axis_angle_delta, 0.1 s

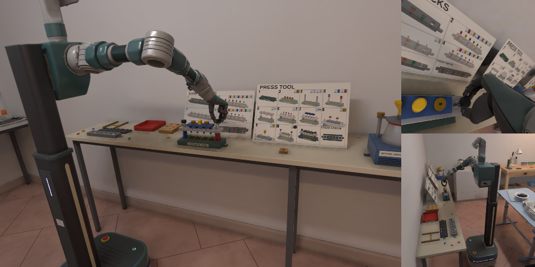R 412 -547 137, 0 -1 -100, 87 -49 1, 20, tips 14 28 124, 24 63 125, 6 64 126, -10 43 56, -22 42 51. Base. Camera -671 -995 457, 85 43 -31, 43 -90 -8

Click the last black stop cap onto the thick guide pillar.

position: 0.0 0.0 0.0; rotation: 0.30 0.95 0.00 0.6; gripper: 0.5; thumb: 0.1 1.3 -0.4; index: -0.1 -0.7 -0.2; middle: 0.0 -0.9 -0.3; ring: 0.0 0.0 0.0; little: 0.0 0.0 0.0
base: 0.0 0.0 0.0
